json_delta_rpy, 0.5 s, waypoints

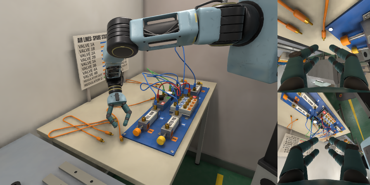R 394 -230 434, 11 64 -76, -98 17 0, 26, tips 18 -21 131, 19 21 131, -19 21 131, -19 -21 131. L 323 454 83, -63 14 -77, -21 -98 0, 26, tips 19 21 131, 19 -21 131, -19 -21 131, -19 21 131. Base. Camera -260 659 495, 82 -41 -40, -46 -89 -2

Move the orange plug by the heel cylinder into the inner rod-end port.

{"right": {"position": {"x": 0.9, "y": 0.1, "z": -0.4}, "rotation": {"roll": 0.1, "pitch": 0.0, "yaw": 0.0}, "grip": 0.24, "middle": {"middle_x": 0.0, "middle_y": -0.5, "middle_z": -0.1}, "ring": {"ring_x": 0.0, "ring_y": -0.2, "ring_z": 0.1}}, "left": {"position": {"x": -8.9, "y": 4.6, "z": -25.0}, "rotation": {"roll": 1.5, "pitch": 8.6, "yaw": 0.2}, "grip": 0.11, "thumb": {"thumb_x": 0.0, "thumb_y": -2.3, "thumb_z": 0.0}, "index": {"index_x": 0.0, "index_y": 2.7, "index_z": -0.2}, "middle": {"middle_x": 0.0, "middle_y": 2.8, "middle_z": -0.2}, "ring": {"ring_x": 0.0, "ring_y": -3.4, "ring_z": -0.2}}, "base": {"forward": -0.1, "left": 0.1, "turn_left": 0.0}}
